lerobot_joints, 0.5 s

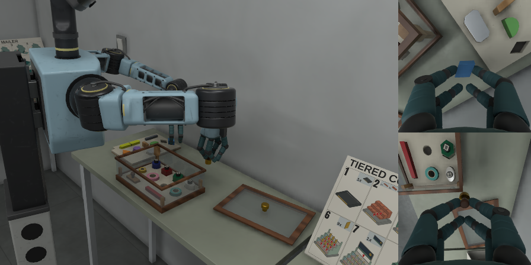R joints 97 39 -105 104 -88 78 -129, 463 -134 153, 1 0 -100, 98 21 1, 11, tips 18 -14 131, 19 14 131, -19 7 128, -19 -8 129. L joints 80 44 -97 99 -99 77 123, 474 174 83, 0 -1 -100, 40 92 -1, 22, tips 19 19 130, 19 -20 130, -19 -11 128, -19 10 128. Torso joints 746. Base. Camera -111 -1037 704, 46 80 -40, 88 -48 4
{"right_j1.pos": 97.2, "right_j2.pos": 39.2, "right_j3.pos": -105.3, "right_j4.pos": 103.6, "right_j5.pos": -87.5, "right_j6.pos": 78.0, "right_j7.pos": -128.8, "right_grip.pos": 10, "right_thumb_x.pos": 18.4, "right_thumb_y.pos": -13.5, "right_thumb_z.pos": 130.6, "right_index_x.pos": 18.6, "right_index_y.pos": 13.9, "right_index_z.pos": 131.0, "right_middle_x.pos": -18.6, "right_middle_y.pos": 6.6, "right_middle_z.pos": 128.5, "right_ring_x.pos": -18.6, "right_ring_y.pos": -7.5, "right_ring_z.pos": 128.6, "left_j1.pos": 80.1, "left_j2.pos": 44.0, "left_j3.pos": -96.8, "left_j4.pos": 98.7, "left_j5.pos": -99.1, "left_j6.pos": 77.3, "left_j7.pos": 122.6, "left_grip.pos": 20, "left_thumb_x.pos": 18.6, "left_thumb_y.pos": 18.9, "left_thumb_z.pos": 130.3, "left_index_x.pos": 18.6, "left_index_y.pos": -19.5, "left_index_z.pos": 130.4, "left_middle_x.pos": -18.6, "left_middle_y.pos": -10.7, "left_middle_z.pos": 127.8, "left_ring_x.pos": -18.6, "left_ring_y.pos": 10.3, "left_ring_z.pos": 127.8, "t1.pos": 745.8, "forward.pos": 0.0, "left.pos": 0.0, "turn_left.pos": 0.0}

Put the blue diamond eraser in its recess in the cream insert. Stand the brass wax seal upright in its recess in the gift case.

{"right_j1.pos": 94.3, "right_j2.pos": 30.5, "right_j3.pos": -109.9, "right_j4.pos": 120.2, "right_j5.pos": -96.1, "right_j6.pos": 72.8, "right_j7.pos": -104.6, "right_grip.pos": 0, "right_thumb_x.pos": 18.3, "right_thumb_y.pos": -7.8, "right_thumb_z.pos": 128.7, "right_index_x.pos": 18.6, "right_index_y.pos": 4.2, "right_index_z.pos": 127.6, "right_middle_x.pos": -18.6, "right_middle_y.pos": 5.0, "right_middle_z.pos": 127.9, "right_ring_x.pos": -18.6, "right_ring_y.pos": -5.9, "right_ring_z.pos": 128.0, "left_j1.pos": 78.6, "left_j2.pos": 55.3, "left_j3.pos": -98.7, "left_j4.pos": 90.0, "left_j5.pos": -96.6, "left_j6.pos": 71.8, "left_j7.pos": 93.7, "left_grip.pos": 7, "left_thumb_x.pos": 18.6, "left_thumb_y.pos": 12.6, "left_thumb_z.pos": 128.5, "left_index_x.pos": 18.6, "left_index_y.pos": -9.6, "left_index_z.pos": 127.5, "left_middle_x.pos": -18.6, "left_middle_y.pos": -9.6, "left_middle_z.pos": 127.5, "left_ring_x.pos": -18.6, "left_ring_y.pos": 9.3, "left_ring_z.pos": 127.5, "t1.pos": 745.9, "forward.pos": 0.0, "left.pos": 0.0, "turn_left.pos": 0.0}
